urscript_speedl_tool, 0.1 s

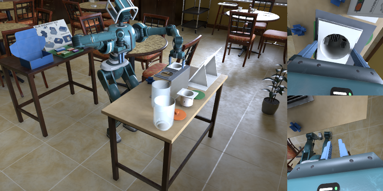R -163 701 1687, 0 100 0, -56 0 -83, 22. L 273 786 1805, 0 100 0, 83 0 -56, 105. Base. Camera 1009, 0 51 86, 100 -1 0

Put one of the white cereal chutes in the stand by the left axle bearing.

speedl(in_tool([0.000, 0.000, 0.000, 0.00, 0.00, 0.00]), a=5) # right
rq_move(203) # right
speedl(in_tool([0.000, 0.000, 0.000, 0.00, 0.00, 0.00]), a=5) # left
rq_move(0) # left
set_base([0.000, 0.000, 0.00])
